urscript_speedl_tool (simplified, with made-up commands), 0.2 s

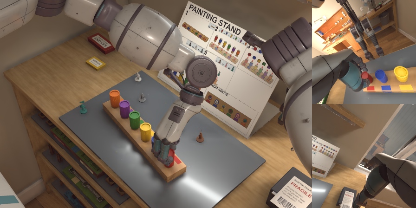R 325 596 622, 9 99 8, 82 -12 56, 119, tips 21 -14 152, 30 130 154, 6 130 155. L 40 898 730, 1 100 0, 54 0 84, 22, tips 25 -35 153, 34 -79 154, 8 -77 153. Camera 997, 0 70 72, 100 0 0

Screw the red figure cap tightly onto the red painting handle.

right: speedl(in_tool([0.001, 0.000, 0.000, 0.00, 0.00, 0.00]), a=5)
right: rq_move(0)
right: set_thumb([0.000, 0.000, 0.000])
right: set_index([0.000, 0.000, 0.000])
right: set_middle([0.000, 0.000, 0.000])
left: speedl(in_tool([0.005, -0.005, 0.006, -0.04, -0.02, 1.39]), a=5)
left: rq_move(239)
left: set_thumb([0.000, 0.000, 0.000])
left: set_index([0.000, 0.000, 0.000])
left: set_middle([0.000, 0.000, 0.000])
